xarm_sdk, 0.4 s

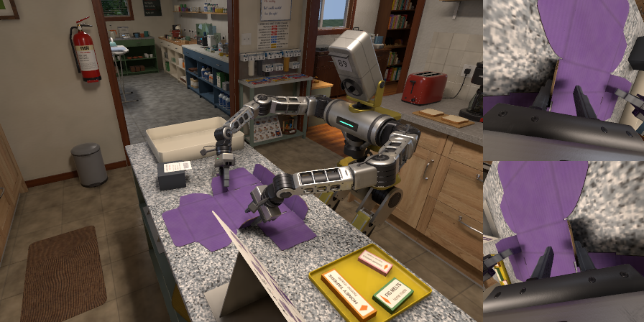R 631 -115 881, 25 51 -82, -1 -85 -53, 40. L 635 120 880, 24 -51 -82, -1 -85 53, 41. Base. Camera 1037 826 1529, -41 -78 -47, -89 46 -1
right.set_servo_cartesian([631.3, -114.8, 880.8, -147.4, -12.0, -8.1])
right.set_gripper_position(312)
left.set_servo_cartesian([634.9, 120.2, 880.0, 147.5, -12.0, 6.8])
left.set_gripper_position(313)
base.move(0.0, 0.0, 0.0)

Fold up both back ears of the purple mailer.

right.set_servo_cartesian([631.5, -123.5, 875.3, -147.5, -11.7, -8.1])
right.set_gripper_position(197)
left.set_servo_cartesian([634.9, 129.5, 874.3, 147.0, -12.0, 6.9])
left.set_gripper_position(202)
base.move(0.1, 0.0, 0.0)
